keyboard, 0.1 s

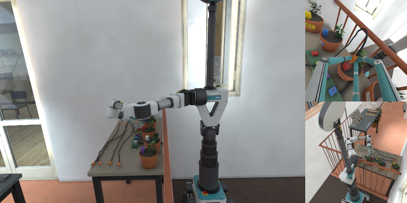R -114 565 1417, 78 46 42, 49 -4 -87, 6, tips 0 -21 197, 4 2 199, -3 1 199. Base. Camera 746, -2 27 96, 100 6 0

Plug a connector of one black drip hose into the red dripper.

> d1 f4 z40
